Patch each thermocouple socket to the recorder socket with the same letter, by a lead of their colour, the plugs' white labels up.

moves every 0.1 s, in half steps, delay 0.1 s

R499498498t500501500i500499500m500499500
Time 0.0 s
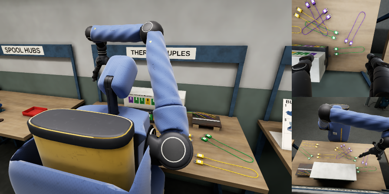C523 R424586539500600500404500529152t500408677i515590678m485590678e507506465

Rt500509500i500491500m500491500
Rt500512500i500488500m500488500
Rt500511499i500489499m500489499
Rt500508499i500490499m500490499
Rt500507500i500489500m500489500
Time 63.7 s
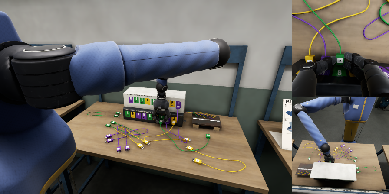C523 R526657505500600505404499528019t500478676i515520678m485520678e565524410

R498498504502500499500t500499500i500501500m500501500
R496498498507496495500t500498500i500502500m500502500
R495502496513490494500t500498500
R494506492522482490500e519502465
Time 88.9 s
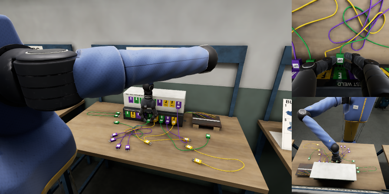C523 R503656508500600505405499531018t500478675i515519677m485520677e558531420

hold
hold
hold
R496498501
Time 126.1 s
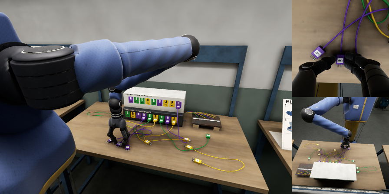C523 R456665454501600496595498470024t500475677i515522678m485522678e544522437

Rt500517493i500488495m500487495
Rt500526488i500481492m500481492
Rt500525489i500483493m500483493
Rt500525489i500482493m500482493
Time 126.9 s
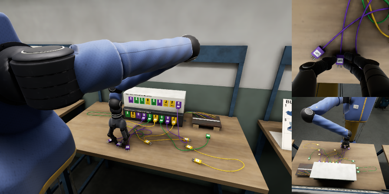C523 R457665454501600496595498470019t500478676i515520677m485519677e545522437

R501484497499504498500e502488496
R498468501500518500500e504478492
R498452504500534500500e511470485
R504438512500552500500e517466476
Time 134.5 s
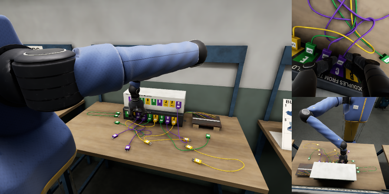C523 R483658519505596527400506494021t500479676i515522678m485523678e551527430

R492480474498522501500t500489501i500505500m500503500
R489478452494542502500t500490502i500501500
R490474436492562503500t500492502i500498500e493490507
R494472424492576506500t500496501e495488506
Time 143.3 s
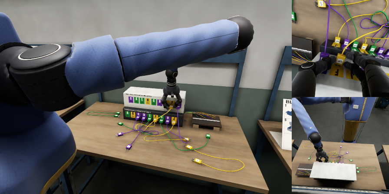C523 R544629507508597525401505511024t500477675i515525678m485521677e572507391

Rt500516494i500485495m500488496
Rt500527488i500478491m500481492
Rt500529486i500478491m500480491
R496500498i500479492m500479492
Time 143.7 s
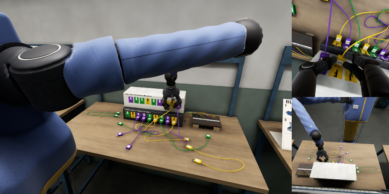C523 R544630506510594532401508507017t500479675i515519676m485518676e575509385

R498500497
hold
Rm500479491
hold
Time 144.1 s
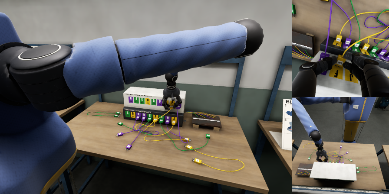C523 R544630506509594532400507507016t500480674i515518676m485518677e575509385

hold
R501494497491490501500
R504490499485482503500
R505492504490484502500
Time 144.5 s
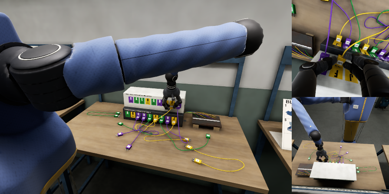C523 R544630506508595531400507504015t500480674i515518676m485518677e574509386

R505494507496490501500t500524489i500482493m500480492
R505496511t500527487i500479491m500478491
R506496515502496499500
R505498518
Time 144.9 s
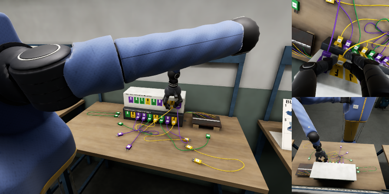C523 R545629507504597526400505495015t500481674i515519677m485519677e573508388

R505498518
R504498517
hold
hold
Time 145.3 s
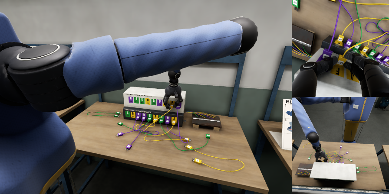C523 R546629508504597526400505494015t500482674i515519677m485520677e573508389

R499498506t500523489i500480492m500479491
R497498499t500511496i500489497m500489496
R497496499t500498501i500501500m500501500e501498497
R496496501t500493502i500505501m500504501
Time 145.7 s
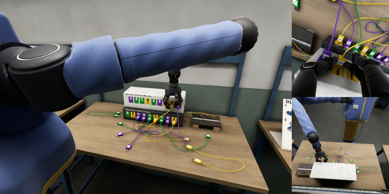C523 R546629508504596526400506494016t500481674i515519677m485520677e573508389

R494490502t500492502i500505501m500505500
R494482499500502500500t500489503i500507502m500507501
R493478486500510500500t500489502i500507501m500505500
R489476466498524501500t500490501m500502500
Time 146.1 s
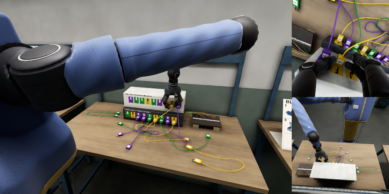C523 R545628508504596526400506494026t500476676i515525678m485525678e573507389

R486470437495542503500t500490502i500501500
R486468413492560506500t500493501i500499500e508490470
R499472396492572506500t500501500e512492458
R514482390490578507500t500505499i500499500e515498448
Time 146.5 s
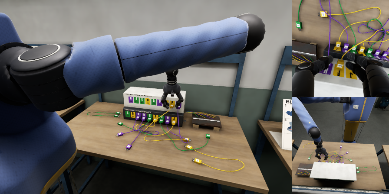C523 R544623496509597522403504522039t500466678i515528678m485527678e575505383

R541504394490582510500e517514444
R563522408491586511500e519526440
R577544422494588512500t500502500e517536447
R581560434496586512500t500501500e514542454
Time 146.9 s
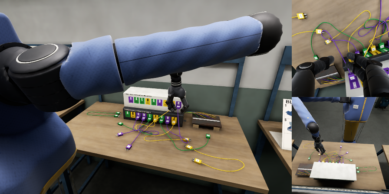C523 R551623475512599510431501573034t500470677i515528678m485527678e578507370

R572578445498582511500e513548462
R555590457500576510500e509546474
R534592472501568509500e504542492
R517580486503558508500e503538498
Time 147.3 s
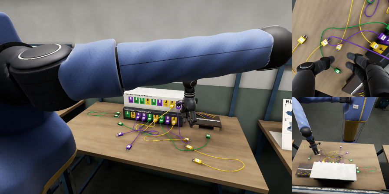C523 R567639463507600502485499599033t500471677i515528678m485527678e581516362

R504556495502534503500e500528507
R499538496503514501500e498518508
R496516498e499512506
hold
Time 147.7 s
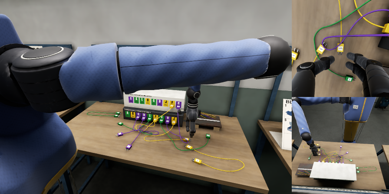C523 R569654461504600502513498599033t500471677i515528678m485527678e581521363

hold
hold
hold
hold
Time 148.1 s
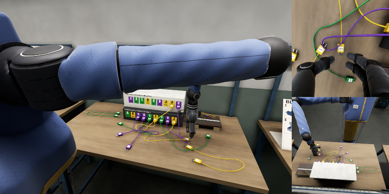C523 R569654461504600502513497599033t500471677i515528678m485527678e581521362

R497494499500500500500
hold
hold
hold
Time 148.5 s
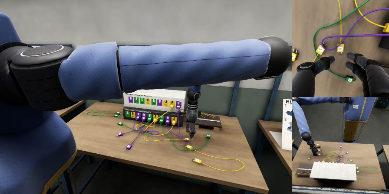C523 R569654461504600502513497599033t500471677i515528678m485527678e581521363

R503500498
R510504498
R515510497
R515516497
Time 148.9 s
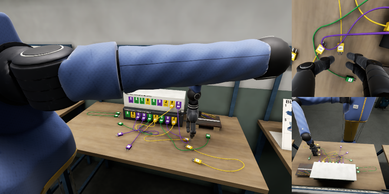C523 R571655461504600502513497599033t500471677i515528678m485527678e581522362

R510526498
R507532495
R503530498
R499524498
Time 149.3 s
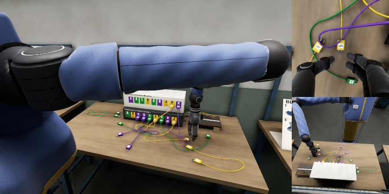C523 R573660460504600502513498599033t500471677i515528678m485527678e581524363

R494516499
R490506500
R480498502
R470496502
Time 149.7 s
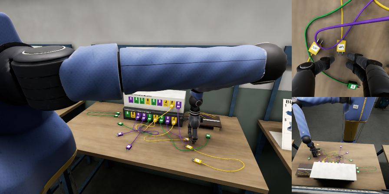C523 R573665461504600502513498599033t500471677i515528678m485527678e581526365

R466496504e497498514
R468496503e497498514
R468496503e497500514
R468498500
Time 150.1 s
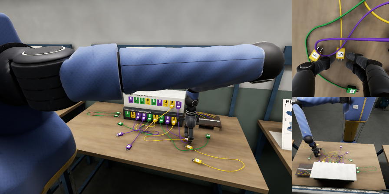C523 R567664462504600502513497599033t500471677i515528678m485527678e581525367

R480498499
hold
R497496499
hold
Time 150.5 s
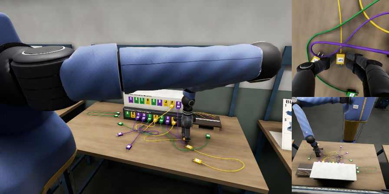C523 R563665462504600502513497599033t500471677i515528678m485527678e580525368

hold
R497498499
R497500499t500504500i500495500m500496500
R497502499t500505500i500494500m500495500
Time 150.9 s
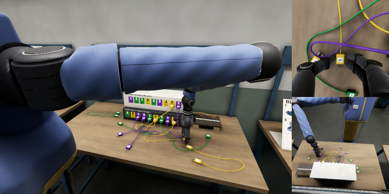C523 R563665462504600502513497599033t500471677i515528678m485527678e580525368

R497504499t500505500i500494500
Rt500505500i500494500m500495500
Rt500505500m500495500
Rt500506500
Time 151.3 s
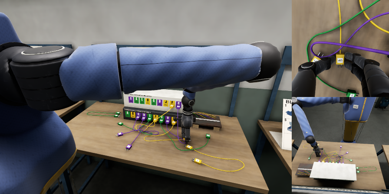C523 R563665462504600501513498599025t500474677i515521678m485522678e580525369

Rt500507498i500495498m500496499
Rt500518493i500486495m500488496
Rt500527488i500479491m500481492
Rt500524490i500481493m500483493
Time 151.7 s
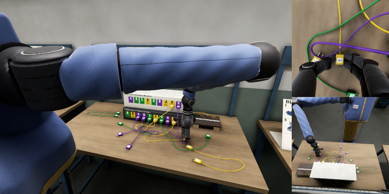C523 R563665462504600501513499599020t500476677i515519678m485519678e580525369

Rt500522491i500483493m500484494
R498500501
R498490501i500483494
R498472501502494499500t500521492
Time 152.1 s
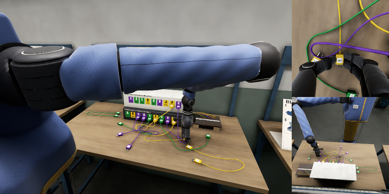C523 R563665462504600501513498599019t500477676i515518678m485519678e580525369

R499442498502480499500
R496414498502464499500e503468476
R491392501500452500500t500520492i500484494m500486495e503460473
R484378511500444500500e500456483
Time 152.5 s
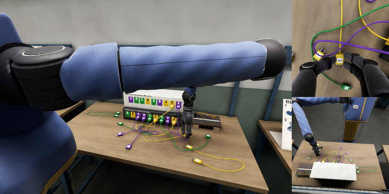C523 R563655462504600503499497600019t500477676i515518678m485519678e581522364

R469380526499440498500e497456502
R454390539499436498500t500519493i500485494e491456528
R438408558497434499500e485460556
R422426571497434499500e479458578
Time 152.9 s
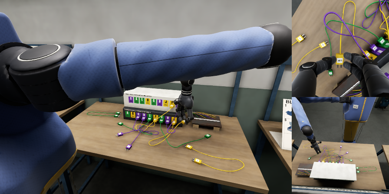C523 R558631467503600505457496590019t500477676i515518678m485519678e580512364

R415450581499436498500e473462591
R414466586500438500500e468468598
R421486594500442500500e462480607
R434502597500448500500e459490606
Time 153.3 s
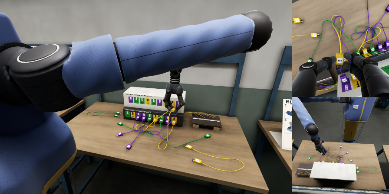C523 R541620484500600505421497561019t500477676i515518678m485519678e575503382

R456522591501458502500e461504595
R480534577503470501500
R498532550503486501500
R503524529
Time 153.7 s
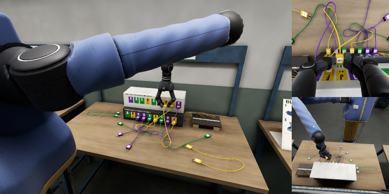C523 R532624503498600504406497533019t500477676i515518678m485519678e567502402

R502510510502500499500
R498500501
hold
hold
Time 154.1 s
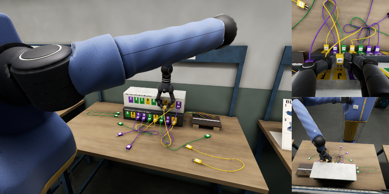C523 R533628507498600505405497531019t500477676i515518678m485519678e565504406

hold
hold
R499498498
R498498497
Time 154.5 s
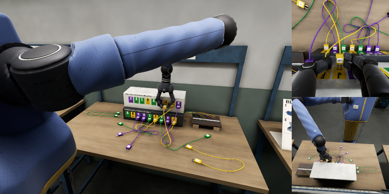C523 R533628507499600505405497531019t500477676i515518678m485519678e565504406

R498498497
hold
hold
R498496504
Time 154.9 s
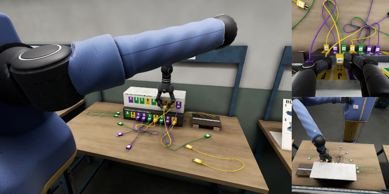C523 R533628507499600505405497531019t500477676i515518678m485519678e565505406

R498498508501500502500
R500498510
R501496509
R501496509
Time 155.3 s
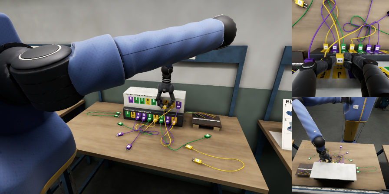C523 R533628509498600505405496531019t500477676i515518678m485519678e565505406

R501498509t500518493i500486495m500487495
R501498509
R502496510t500513495i500489496m500490496
R500496507500500500500t500504499i500496499m500497499
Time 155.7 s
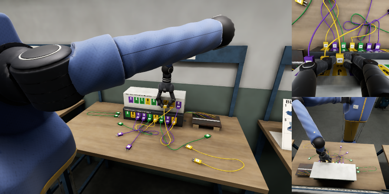C523 R534628511498600505405496531019t500477676i515519678m485519678e564505408

R498498501t500499500i500501500m500501500
R496500498507496495500t500498500i500502500m500502500
R495502496513488491500t500496500i500502500m500503500
R493506493522480487500t500497500m500502500e521504461
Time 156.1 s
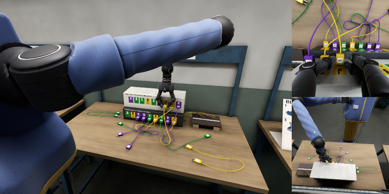C523 R534628511499600507405497530022t500477676i515521679m485521678e564505407

R493508490530474484500e528510446
R494510487532472483500t500497501i500500499e531514440
R495512489529476485500i500498499m500496500
R497508492516486491500t500504500i500493498m500495499
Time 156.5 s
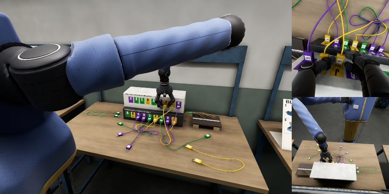C523 R533629510507596525401504513025t500476676i515523679m485523678e569505398

R498506497506494498500t500516494i500484494m500487495
Rt500527488i500476490m500480491
Rt500529486i500474489m500480491
Ri500474490
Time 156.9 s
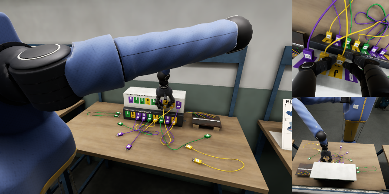C523 R533630509509594533401507507018t500478675i515521678m485517676e571507393

R499500498
hold
hold
R502496499491490501500
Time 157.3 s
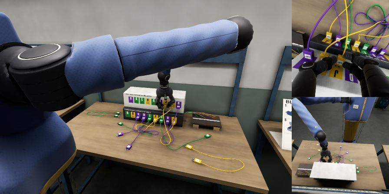C523 R533630509509594533400507507016t500479674i515519677m485517676e571507393

R507490500483482504500
R508492504486484505500
R506494508495492503500
R505496511500496500500m500478491
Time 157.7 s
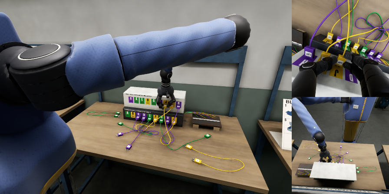C523 R534630510504597525400504497016t500480674i515519677m485518677e570506395

R507496517502496499500
R506496520
R505498518
hold
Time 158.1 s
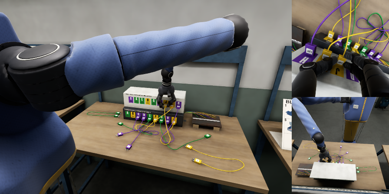C523 R535629511502597525400504494016t500481674i515519678m485519677e570506397

R504498512
hold
hold
R502498506t500523490i500477491m500480492
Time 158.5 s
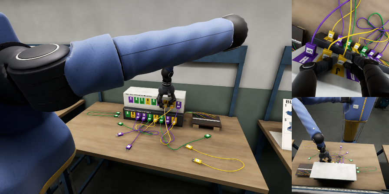C523 R535629511502597524400504494016t500481674i515519678m485519677e569506397

R498498501t500512496i500488496m500490496
R497498499t500498501i500500499m500501500
R496496501t500494502i500505500m500505501
R497490502t500493503m500506501
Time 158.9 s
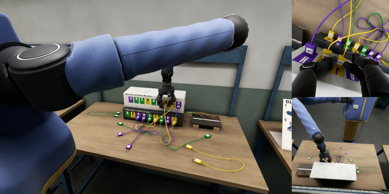C523 R535629511503597525400504494017t500480674i515520678m485519677e570506396

R496484501t500489503i500507501m500508501
R493478486500494500500t500488502i500507501m500505500e504488485
R486476466498484501500t500489502i500506501
R477470438497470499500t500490501i500501500
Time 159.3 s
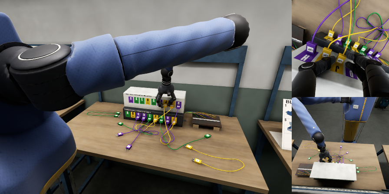C523 R534627511502597525400504493030t500475676i515527678m485527678e570504395

R463468419494454499500t500494501i500499500
R440472413493444500500t500501500i500498500e514490456
R417486419490438500500t500505499e505486479
R400502436491432497500e494486512
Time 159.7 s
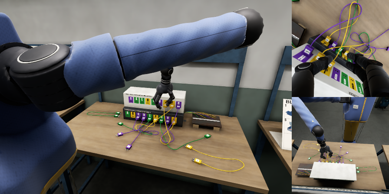C523 R527622496495597522407504463039t500466678i515528678m485528678e573502385

R389516453491428497500t500504499m500499500e484492540
R382528467491426497500t500502500e472492568
R383538479491426497500e459494592
R380542485491424494500e451492605
